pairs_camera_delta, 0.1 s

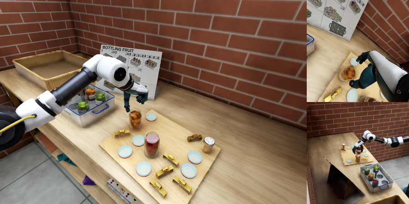R -80 13 655, -4 82 57, 62 -43 66, 67, tips 15 6 125, 24 88 125, 7 88 125, -10 40 66, -21 39 60. Base. Camera 525, 4 -83 -56

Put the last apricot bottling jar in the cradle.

position x=-1 y=+15 z=+9 grip=-6 thumb thumb_x=+0 thumb_y=+2 thumb_z=+0 index index_x=+0 index_y=-3 index_z=+0 middle middle_x=+0 middle_y=-3 middle_z=+0 little little_x=+0 little_y=+0 little_z=+0 | base forward=+0 left=+0 turn_left=+0.0
